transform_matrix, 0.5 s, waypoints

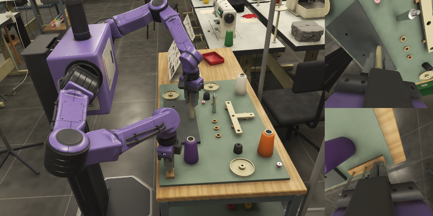R 333 -309 859, 0 0 -100, -28 -96 0, 7. L 451 3 919, 0 0 -100, 74 -67 0, 28. Base. Camera 343 -995 1589, -2 82 -57, 100 -3 -8
right matrix: 0.959 -0.284 0.001 0.333 -0.284 -0.959 0.002 -0.309 0.000 -0.002 -1.000 0.859; gripper: 0.007
left matrix: 0.671 0.742 -0.002 0.451 0.742 -0.671 0.004 0.003 0.002 -0.004 -1.000 0.919; gripper: 0.028
base: 0.000 0.000 0.000

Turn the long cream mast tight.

right matrix: 0.959 -0.284 0.003 0.334 -0.284 -0.959 0.003 -0.309 0.002 -0.004 -1.000 0.859; gripper: 0.000
left matrix: -0.459 0.888 -0.003 0.452 0.888 0.459 0.000 0.003 0.002 -0.003 -1.000 0.919
